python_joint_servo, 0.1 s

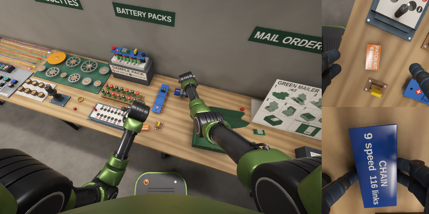R joints -7 35 44 -20 -42 -149, 719 -164 16, 0 0 -100, -97 23 0, 50, tips 0 -31 145, 12 36 146, -12 36 146. L joints -24 -7 121 -24 -80 -163, 444 132 141, 0 19 -98, 100 0 0, 99, tips 0 59 146, 12 -57 147, -12 -57 147. Torso joints 749. Base. Head 0 60. Camera 100 0 878, 50 0 -87, 0 -100 0
right.servo_j([-0.126, 0.606, 0.769, -0.341, -0.737, -2.602])
right.gripper.move(0.050)
right.move_thumb(0.000, -0.031, 0.145)
right.move_index(0.012, 0.036, 0.146)
right.move_middle(-0.012, 0.036, 0.146)
left.servo_j([-0.421, -0.123, 2.119, -0.411, -1.398, -2.846])
left.gripper.move(0.099)
left.move_thumb(0.000, 0.059, 0.146)
left.move_index(0.012, -0.057, 0.147)
left.move_middle(-0.012, -0.057, 0.147)
torso.move(0.749)
base.move(0.000, 0.000, 0.000)
head.move(0.001, 1.050)

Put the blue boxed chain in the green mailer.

right.servo_j([-0.127, 0.597, 0.802, -0.337, -0.756, -2.611])
right.gripper.move(0.035)
right.move_thumb(0.000, -0.021, 0.143)
right.move_index(0.012, 0.027, 0.145)
right.move_middle(-0.012, 0.026, 0.145)
left.move_thumb(0.000, 0.058, 0.146)
